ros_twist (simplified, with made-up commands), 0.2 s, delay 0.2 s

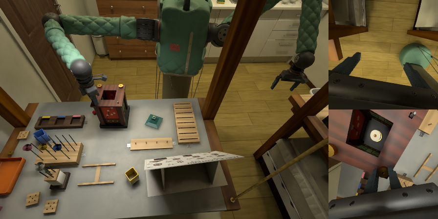R 570 -447 237, 0 0 -100, 71 71 0, 24. L 289 658 205, 0 0 -100, 0 -100 0, 110. Base. Camera 1149 -37 937, -63 -3 -78, -10 99 3

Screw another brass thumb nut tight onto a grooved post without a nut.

right_twist: {linear: {x: 0.000, y: 0.000, z: 0.000}, angular: {x: 0.00, y: 0.00, z: -1.96}}
right_gripper: {position: 0.010}
left_twist: {linear: {x: 0.000, y: 0.000, z: 0.000}, angular: {x: 0.00, y: 0.00, z: 0.00}}
left_gripper: {position: 0.110}
cmd_vel: {linear: {x: 0.000, y: 0.000}, angular: {z: 0.00}}
